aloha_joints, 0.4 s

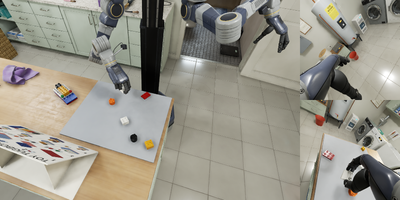R joints 56 29 -63 120 44 -93 -13, 412 -133 85, 0 1 -100, 72 69 0, 26, tips 15 25 124, 23 66 125, 6 66 125, -10 42 56, -22 41 51. L joints 22 99 73 106 -67 -95 -73, 242 590 261, 0 0 -100, -62 -78 0, 96, tips 15 12 123, 21 -106 124, 4 -106 125, -13 -107 122, -28 -104 102. Torso joints 588. Base. Camera 1008 10 702, -65 0 -76, -3 100 2
[0.378, 1.734, 1.267, 1.857, -1.177, -1.657, -1.282, 1.00, 0.015, 0.012, 0.123, 0.021, -0.106, 0.124, 0.004, -0.106, 0.125, -0.013, -0.107, 0.122, -0.028, -0.104, 0.102, 0.975, 0.507, -1.101, 2.090, 0.770, -1.615, -0.230, 0.27, 0.015, 0.025, 0.124, 0.023, 0.066, 0.125, 0.006, 0.066, 0.125, -0.010, 0.042, 0.056, -0.022, 0.041, 0.051, 0.588, 0.000, 0.000, 0.000]

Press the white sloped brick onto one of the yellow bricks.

[0.377, 1.733, 1.268, 1.858, -1.175, -1.656, -1.282, 1.00, 0.015, 0.012, 0.123, 0.021, -0.106, 0.124, 0.004, -0.106, 0.125, -0.013, -0.107, 0.122, -0.028, -0.104, 0.102, 1.154, 0.411, -1.061, 2.151, 0.642, -1.664, -0.193, 0.12, 0.017, 0.049, 0.117, 0.022, 0.052, 0.122, 0.006, 0.055, 0.121, -0.010, 0.042, 0.056, -0.021, 0.041, 0.051, 0.588, 0.000, 0.000, 0.000]
